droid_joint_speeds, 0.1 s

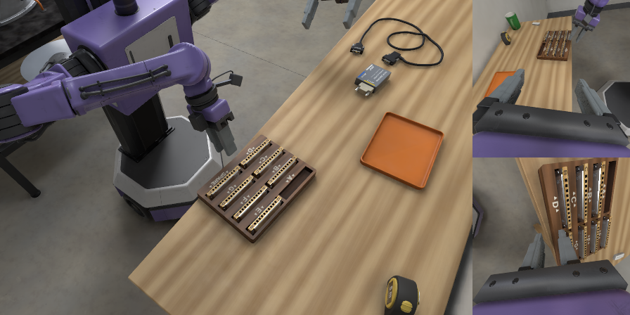R joints 132 45 67 114 68 94 -46, 506 -158 54, 41 -4 -91, 90 -11 41, 28. L joints 132 54 67 80 3 -82 126, 561 186 219, 18 -84 -51, -95 -1 -32, 94. Torso joints 431. Camera 817 -511 638, -37 47 -80, 81 59 -3

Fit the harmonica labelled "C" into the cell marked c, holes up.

[-0.01, 0.01, -0.01, 0.02, -0.01, -0.01, 0.02, 0.70, 0.00, 0.00, 0.00, 0.01, 0.00, 0.00, 0.00, 0.00, 0.000]
